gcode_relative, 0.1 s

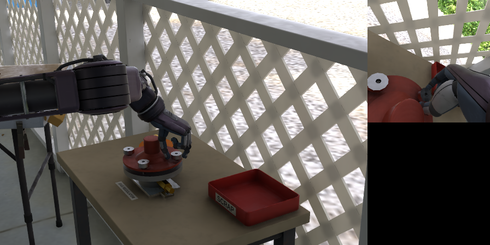R 534 -310 84, 0 1 -100, 74 -67 -1, 15, tips 12 19 105, 13 58 106, 5 37 62, -8 34 56, -18 33 50. Base. Camera -300 -1114 613, 68 64 -36, 67 -74 -3

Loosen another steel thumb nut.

G91 G1 X0.0 Y0.0 Z0.0 A0.0 B0.0 C0.0 S8.8
M100 (thumb) 0.0 4.3 -0.3
M100 (index) 0.0 -3.0 0.1
